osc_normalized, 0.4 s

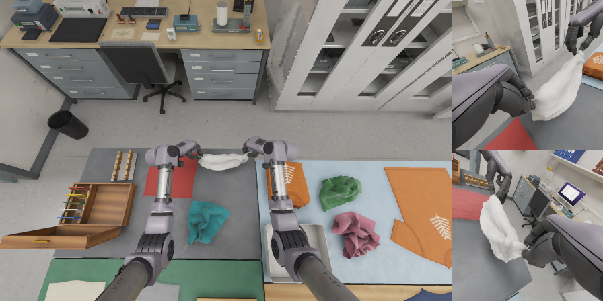R 550 -119 996, 1 18 -98, 73 67 13, 0, tips 16 42 122, 21 57 125, 5 53 124, -12 43 56, -28 40 51. L 553 118 985, -9 -39 -92, -89 45 -10, 0, tips 16 -37 125, 21 -52 126, 5 -49 124, -12 -43 56, -28 -40 51. Base. Camera 220 -2 1772, 41 -1 -91, -3 -100 0

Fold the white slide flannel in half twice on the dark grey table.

[-0.019, 0.084, 0.199, 0.135, -0.031, 0.063, 1.00, 0.000, 0.000, 0.000, 0.000, 0.000, 0.000, 0.000, 0.000, 0.000, 0.000, 0.000, 0.000, 0.000, 0.000, 0.000, -0.010, -0.090, -0.022, -0.122, 0.061, 0.106, 1.00, 0.000, 0.000, 0.000, 0.000, 0.000, 0.000, 0.000, 0.000, 0.000, 0.000, 0.000, 0.000, 0.000, 0.000, 0.000, 0.000, 0.000, 0.000]
